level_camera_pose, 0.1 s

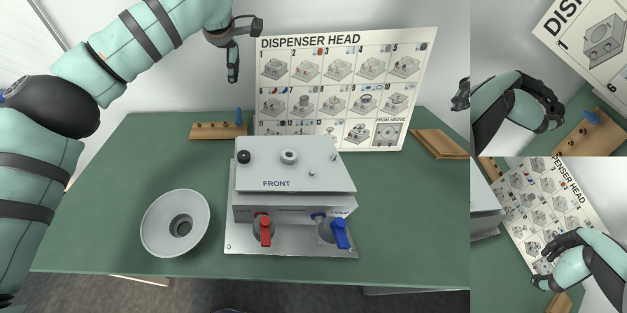R 360 165 217, 0 100 0, -28 0 96, 31, tips 13 17 104, 20 61 105, 6 61 105. L -18 198 463, 0 100 0, -12 0 -99, 19, tips 13 -23 104, 20 -54 105, 5 -54 105. Base. Camera 386, -4 75 66, 100 6 0
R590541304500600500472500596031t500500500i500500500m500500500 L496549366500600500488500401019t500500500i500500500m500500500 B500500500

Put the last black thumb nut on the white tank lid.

L500542356500600499490499401004t501488497i499505499m500506498
